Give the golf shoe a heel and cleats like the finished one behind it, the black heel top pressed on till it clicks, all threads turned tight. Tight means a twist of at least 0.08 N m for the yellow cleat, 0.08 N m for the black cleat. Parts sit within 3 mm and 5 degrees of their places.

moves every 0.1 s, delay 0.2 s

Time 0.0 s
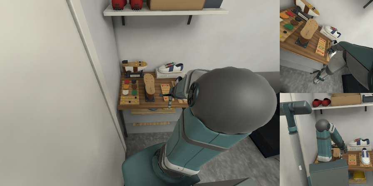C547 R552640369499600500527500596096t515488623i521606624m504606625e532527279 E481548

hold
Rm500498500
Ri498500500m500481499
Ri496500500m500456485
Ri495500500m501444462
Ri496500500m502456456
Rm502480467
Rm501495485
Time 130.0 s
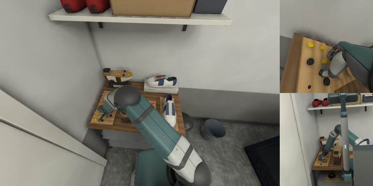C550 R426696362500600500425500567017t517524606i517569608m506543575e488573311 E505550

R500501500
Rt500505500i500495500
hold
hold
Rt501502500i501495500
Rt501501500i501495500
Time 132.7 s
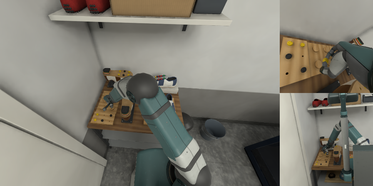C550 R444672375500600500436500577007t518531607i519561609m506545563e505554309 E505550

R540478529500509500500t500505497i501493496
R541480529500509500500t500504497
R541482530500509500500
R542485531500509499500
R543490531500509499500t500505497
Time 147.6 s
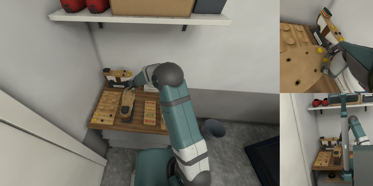C550 R484667404500600501463499593006t518532607i518561609m506545569e522554318 E505550

Rt501497499i499505499
Rt499498500i500504500
R501500501t495499500i505502500
Rt490501500i510498500
R501500500t488502500i512496500
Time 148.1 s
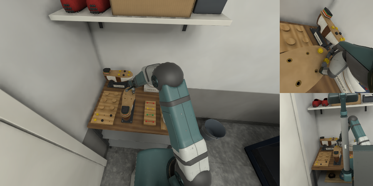C550 R484667404500600500463499593011t518529607i518566608m506545569e522554319 E505550

Rt491503500i508495500
Rt498506499i501493499
Rt504510498i495490497
Rt507512497i493488496
Rt508508498i495492497
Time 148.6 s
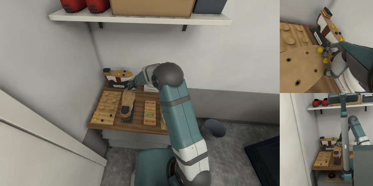C550 R484667404500600500463500593003t507534606i528558607m506545569e522554319 E505550

Rt508508497
Rt509508496i495492495
Rt509508495i495492494
Rt509509495i495492494
Rt509509494i495492494
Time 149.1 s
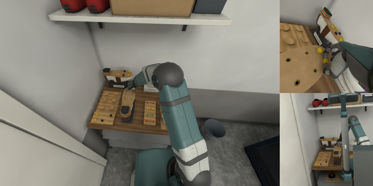C550 R484667404500600501463499593004t511533608i526559609m506545569e522554318 E505550

Rt508510494i495491494
R499501500t507510494
hold
R499500500t501499499i499501499
Rt501497499i500504499
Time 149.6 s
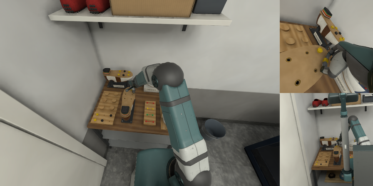C550 R484667404500600501463499593006t518532607i518561609m506545569e522554319 E505550

hold
R501500500t497498500i503503500
Rt491500500i507500500
Rt487502500i511497500
Rt488503500i509496500
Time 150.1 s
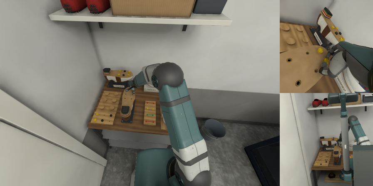C550 R484667404500600500463500593011t516529607i521565608m506545569e522554318 E505550

Rt495505499i504494499
Rt503509499i498491498
Rt507512497i494489496
Rt509508498
Ri495492496
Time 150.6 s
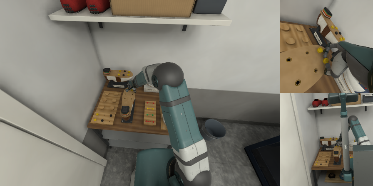C550 R484667404500600501463499593002t507535607i528558608m506545569e522554318 E505550

Rt509507496i495492495
Rt508508496
Rt508508495i495492494
Rt508509495i495491494
Rt508509494
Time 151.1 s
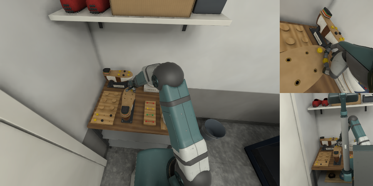C550 R484667404500600501463499593004t512533608i525560609m506545569e522554318 E505550

Rt507510495i496490495
Rt506510495
Rt502499499i498500499
Rt501498499i500503499
Rt501497499i500505499
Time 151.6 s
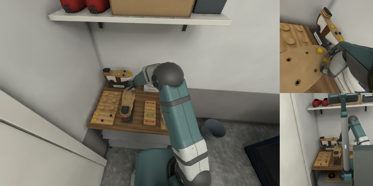C550 R484667404500600501463499593007t518532607i518561609m506545569e522554318 E505550

Rt498498500i501503500
R500500501t494499500i506501500
Rt489501500i510498500
Rt488502500i511496500
Rt492504500i506495500
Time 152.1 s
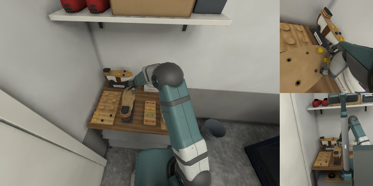C550 R484667404500600500463500593011t513529607i523565608m506545569e522554319 E505550

Rt499507499i500492498
Rt506511498i495489496
Rt508512497i494489495
Rt508508498
Rt509508497
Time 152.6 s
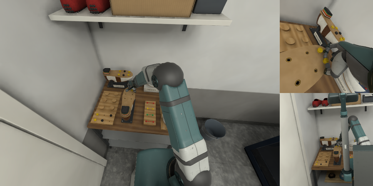C550 R484667404500600500463499593002t507534607i528557608m506545569e522554319 E505550

Rt509507496i494492495
Rt509508495
Rt509509495i494492495
Rt509509494i495492494
Rt509510494
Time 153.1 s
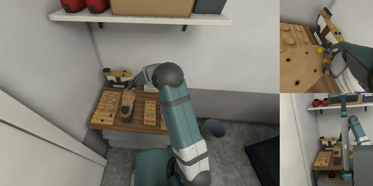C550 R484667404500600501463499593005t512533608i524559609m506545569e522554319 E505550

Ri497490494
Ri499490495
R499501500t502499499i499501499
Rt502497499i500505500
Rt501497499
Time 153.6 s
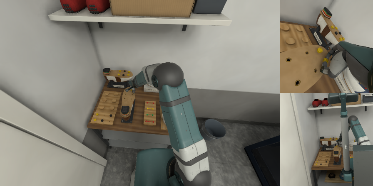C550 R484667404500600501463499593007t518531607i518561609m506545569e522554319 E505550

Rt496498500i504503500
Rt490500500i508499500
Rt487502500i511496499
Rt490503500i508495500
Rt497506500i503493499
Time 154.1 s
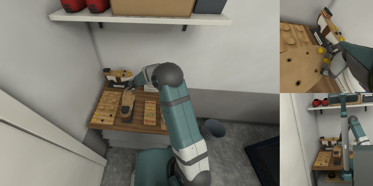C550 R484667404500600500463500593010t510529607i525564608m506545569e522554319 E505550

Rt504510498i497491497
Rt508512497i494489496
Rt508509497
Rt508508497
Rt509508496i495492495
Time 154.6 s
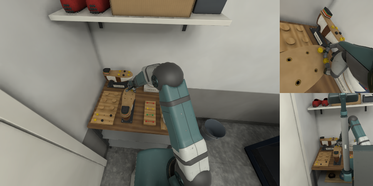C550 R484667404500600501463499593002t507535608i528557608m506545569e522554319 E505550

Rt509508495
Rt510508495i494493495
Rt510509495i494493495
Rt510509495i494492495
Rt510509494
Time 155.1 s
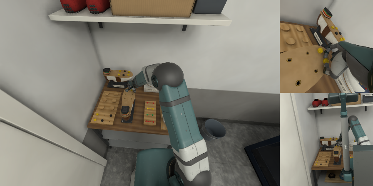C550 R484667404500600501463499593004t511533608i524560609m506545569e522554319 E505550

hold
Rt507508495i500491495
Rt506503497i500497497
Rt506498499i499503499
Rt506497499i499505499
Rt503497500
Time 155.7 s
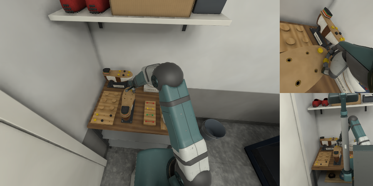C550 R484667404500600501463499593006t515532607i518561609m506545569e521554318 E505550

Rt500498500
hold
Rt499500500i501500500
Ri500501500m500500501
Rt499499500m500499504
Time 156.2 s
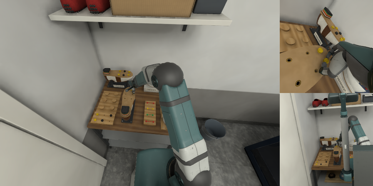C550 R484667404500600500463500593012t518529607i518566608m506545569e522554319 E505550

Rm500499505
Rt499505500i500495500m500499504
Rt500505500
R500500500499500500500i500495500
Rt500498500i501494500
R500500500t500499499i500498499
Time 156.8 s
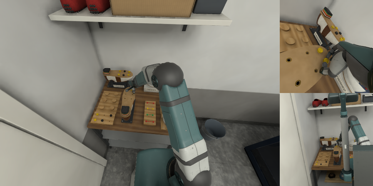C550 R484667404500600500463500593007t518531607i518563608m506544574e522554319 E505550

Rt500504497i501494497m500500498
Rt501510495i502492494m500500497
Rt501511495i502490494
Rt501510496i502490495m500500497
Rt501505498i501496498m500500502
Rt500498500i500504500m500500504
Rt499497500i501504500m500501505
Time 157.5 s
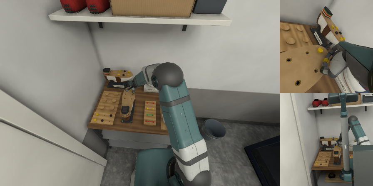C550 R484667404500600500464500593006t518531606i518561608m506544571e522554319 E505550

Rt495497500i505503500m500501504
Rt491500500i509500500m500501503
Rt488502500i510497500
Rt491503500i507496500m500500502
Rt498506499i502493499
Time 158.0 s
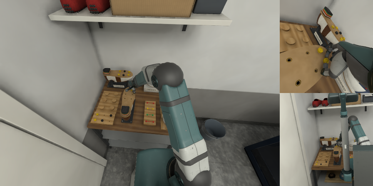C550 R484667404500600500464500593010t510530606i526564608m506545577e522554319 E505550

Rt505510498i496490497m500500502
Rt508512497i494488496
Rt508508498i495492496
Rm500501501
Rt508507496i494493495
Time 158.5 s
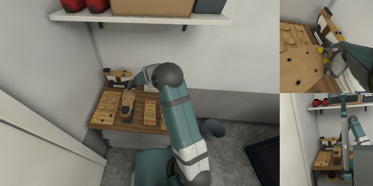C550 R484667404500600500464500593001t508535607i528557608m506545579e522554319 E505550

Rt509507496
Ri494493495
R501501501500500500500t509508495
R502501502t510508495i496492495
Rt509508495i496492495
Rt509508495
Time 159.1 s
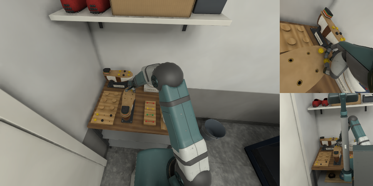C550 R484667403500600500463500593004t511534607i524559609m506545580e522554319 E505550

Rt505507496i498492495
Rt503502497i500498497
Rt499496499i500505499
R506500503t498495500i500506500
Rt498496500
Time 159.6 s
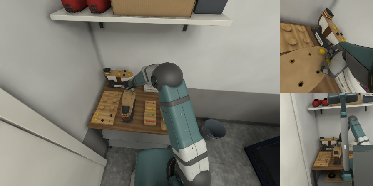C550 R484667403500600500463500593005t518533606i520560608m506545580e522554319 E505550

R500500500t500498500i499502500
Ri498501500
R499499499i499500500
Ri500501500m500499498
R499500500t500498501i499501500m500498495
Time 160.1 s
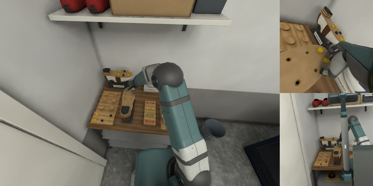C550 R484667404500600500463500593012t517528606i519565608m506545580e522554319 E505550

Rm500498495
R500497499t500496501i498503500
R497487496500499500500t500497500i499503500
R491478490501497500500
R479479478501494500500
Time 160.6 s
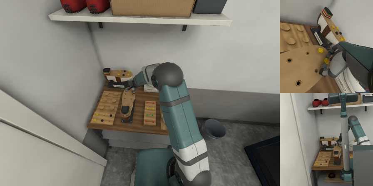C550 R484666403500600500463500593015t517526607i517568608m506543575e522553317 E505550

R469486468500492500500
R462494463499491500500
R461500462499490500500
R461506462500490500500
R461510462500490500500
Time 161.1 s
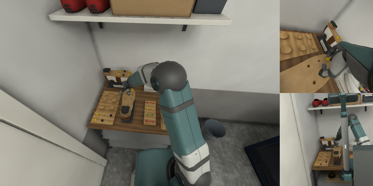C550 R470659389500600500452500587017t517524606i517569608m506543575e518547308 E505550

R462515462499490500500
R463520464500490500500
R466526466500491500500
R469533469499492500500
R475540475500494501500
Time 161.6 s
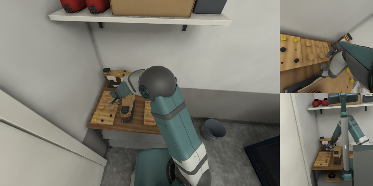C550 R450666370501600501436500577017t517524606i517569608m506543575e508549304 E505550

R481543482500496501500
R489537489500497500500
R495528494
R498515497
hold
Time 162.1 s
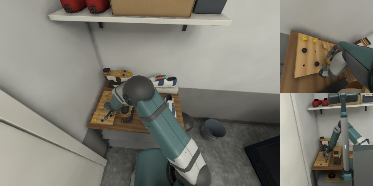C550 R440686361501600500429500571017t517524606i517569608m506543575e497561309 E505550

hold
hold
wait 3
R500509500
R500518500
R500520501
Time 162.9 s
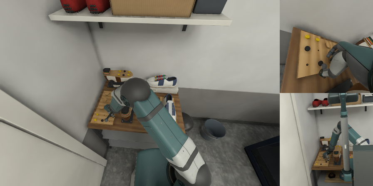C550 R440689360500600500429500571017t517524606i517569608m506543575e496563310 E505550

R500517501
R501510500
hold
hold
Rt501505500i501495500
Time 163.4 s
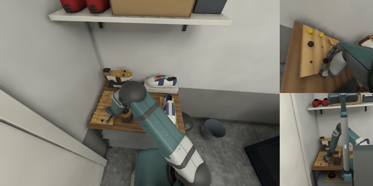C550 R440697360500600500429500571017t517524606i517569608m506543575e493568312 E505550

hold
hold
Ri500495500
Rt500502500i500495500
hold
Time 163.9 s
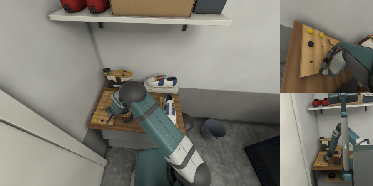C550 R440697360500600500429500571010t518529606i518564608m506543575e493568312 E505550

Ri500500501
Rt500502498i501497498m500500499
Rt500507496i501493496m500500497
Rt501510495i502490494
Rm500500497
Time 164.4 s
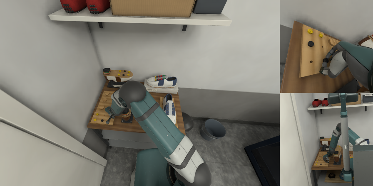C550 R440697360500600500429500571007t518530606i518561607m507543574e493568312 E505550

R500500500t501511496i502488495m500500497
Rm500500497
Rm500500497
hold
R500499500t500511494m500500497
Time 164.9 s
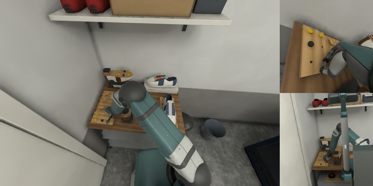C550 R440697361500600500429500571006t518531607i518561608m507543568e493568312 E505550

R502489501500501500500
R505477505
R511468512500503500500i502488493m500500497
R518464519500506500500
R522464525500507500500
R524466527500507500500m500501499
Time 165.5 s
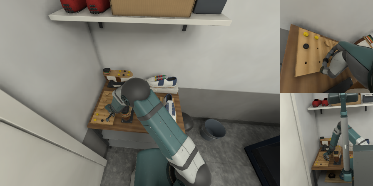C550 R443687364500600500432500573006t518531607i518561608m507543565e500559310 E505550

R526468528500507500500
R527469529500507500500
R528471530500507500500
R529473531500508500500
R529476532500508500500
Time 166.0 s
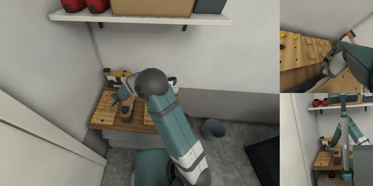C550 R456669378500600500442499582007t518531607i518561608m507544563e511550309 E505550

R528480531500507500500
R523491525500505499500
R517501517500504500500
R509504509
hold
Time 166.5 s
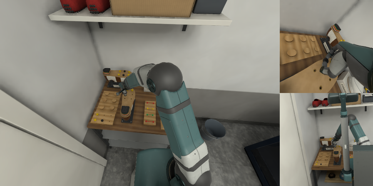C550 R469660393500600500453500588007t518531607i518561608m507544563e518549311 E505550

R502500501
hold
hold
hold
R500500500500500500500
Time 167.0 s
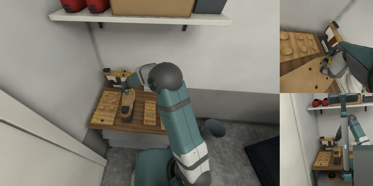C550 R471661394500600500454500589007t518531607i518561608m507544563e518549312 E505550

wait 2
R500505499
R500510499
R500512500
R500509500
R500506500
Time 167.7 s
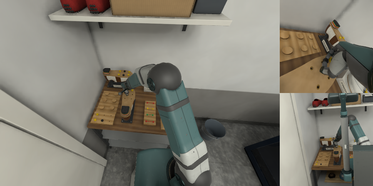C550 R471664394500600500454500589007t518531607i518561608m507544563e517551313 E505550

hold
R500502500
R500502500
R500502500
R500501500
